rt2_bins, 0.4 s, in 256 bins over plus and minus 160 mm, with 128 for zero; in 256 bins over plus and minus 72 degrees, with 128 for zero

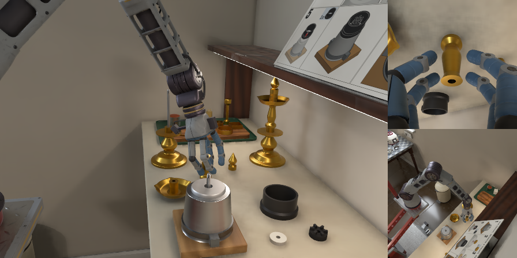R 513 -537 42, -21 -27 -94, 79 -61 0, 40, tips 19 -28 147, 18 28 146, -18 28 146, -18 -28 147. Base. Camera -249 -338 426, 93 -18 -33, -19 -98 2

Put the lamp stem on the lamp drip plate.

0 128 128 127 128 128 128 212 128 138 128 128 120 128 128 120 128 128 137 128 128 128 128
